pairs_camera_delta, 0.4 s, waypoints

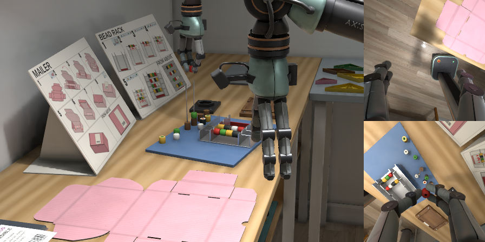R 30 -157 1743, 2 95 32, -52 -26 81, 7, tips 0 -12 145, 12 11 147, -12 12 146. L 128 44 919, 2 95 32, -8 -32 94, 126, tips 0 75 145, 12 -74 147, -12 -74 147. Base. Camera 599, -2 -95 -32

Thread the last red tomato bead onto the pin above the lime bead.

R: position x=+9 y=-4 z=+17 rotation rx=-0.1 ry=+1.5 rz=+0.3 grip=-7 thumb thumb_x=+0 thumb_y=+8 thumb_z=-3 index index_x=+0 index_y=-6 index_z=-3 middle middle_x=+0 middle_y=-6 middle_z=-2 | L: position x=+0 y=+0 z=+0 | base forward=+0 left=+0 turn_left=+0.0
